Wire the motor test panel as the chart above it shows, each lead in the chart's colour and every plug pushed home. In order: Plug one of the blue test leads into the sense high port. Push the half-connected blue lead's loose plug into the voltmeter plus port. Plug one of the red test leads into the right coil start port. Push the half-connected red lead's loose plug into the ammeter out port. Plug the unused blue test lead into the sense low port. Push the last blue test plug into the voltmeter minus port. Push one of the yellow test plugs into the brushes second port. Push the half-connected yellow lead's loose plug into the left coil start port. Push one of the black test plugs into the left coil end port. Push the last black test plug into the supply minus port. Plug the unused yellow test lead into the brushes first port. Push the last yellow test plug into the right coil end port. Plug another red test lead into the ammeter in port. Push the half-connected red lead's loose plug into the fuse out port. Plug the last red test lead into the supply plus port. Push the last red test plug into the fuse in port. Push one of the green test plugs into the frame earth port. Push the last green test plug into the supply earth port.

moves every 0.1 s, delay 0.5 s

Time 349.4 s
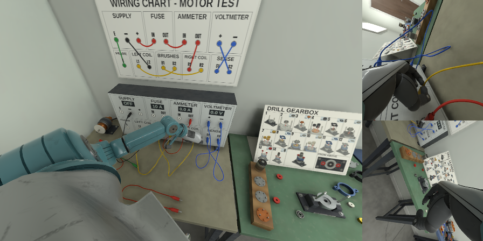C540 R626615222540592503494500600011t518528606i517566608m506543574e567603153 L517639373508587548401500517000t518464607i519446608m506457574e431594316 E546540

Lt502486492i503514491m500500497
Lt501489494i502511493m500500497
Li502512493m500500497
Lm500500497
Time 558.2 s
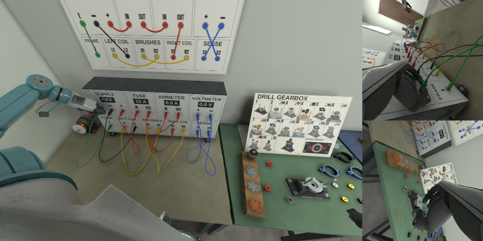C545 R623613260537592514465500594011t518528606i517566608m506543574e586601178 L403608370505589545401500511002t518466606i519443608m507455563e381561285 E529546

L500499507500503500500
L500500508500503500500t503474482i506524482m500500499
L500500509500503500500
L500500509500503501500
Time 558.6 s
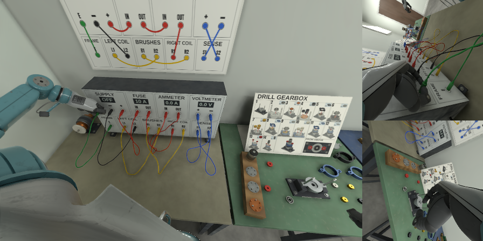C545 R623613260537592514465500594011t518528606i517566608m506543574e586601177 L403608370505589545401500511002t518466606i519443608m507455563e381561285 E529546

L500500510500502500500
L499499511501502500500
L500499513501502500500
L500499514501502500500e504489513
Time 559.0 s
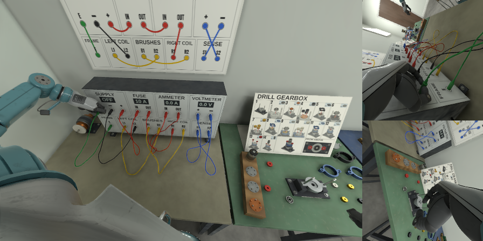C545 R623613260537592514465500594011t518528606i517566608m506543574e586601178 L403608372507589544401501515002t519466607i519443607m507455563e382559289 E529546

L499499513e503491511
L500498512502500500500e502495507
Le501496505
hold
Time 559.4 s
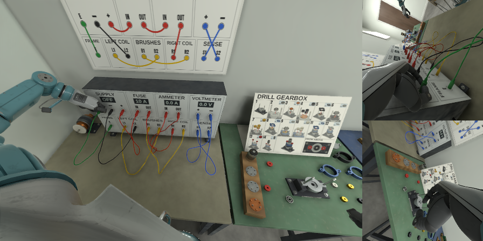C545 R623613260537592514465500594011t518528606i517566608m506543574e586601178 L403608374509590543402500520000t522464606i519443608m507455563e383557293 E529546

Lt498478486
L500502503500500500500
hold
hold
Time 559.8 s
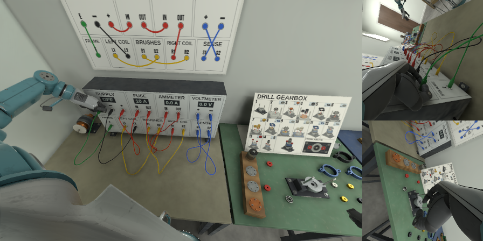C545 R623613260537592514465500594011t518528606i517566608m506543574e586601179 L403609375510590543403500523000t523463604i519443608m507455563e384555295 E529546

hold
hold
L500501501500500500500
hold
